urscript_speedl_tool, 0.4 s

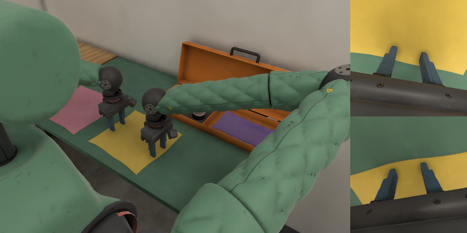R -52 700 682, 0 100 0, -62 0 -79, 43. L -218 701 815, 0 100 0, -62 0 -79, 42. Camera 714, 1 63 78, 100 -1 0

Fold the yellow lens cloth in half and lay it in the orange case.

speedl(in_tool([-0.001, -0.001, 0.001, 0.00, 0.00, 0.00]), a=5) # right
rq_move(177) # right
speedl(in_tool([0.000, 0.000, -0.001, 0.00, 0.00, 0.00]), a=5) # left
rq_move(177) # left
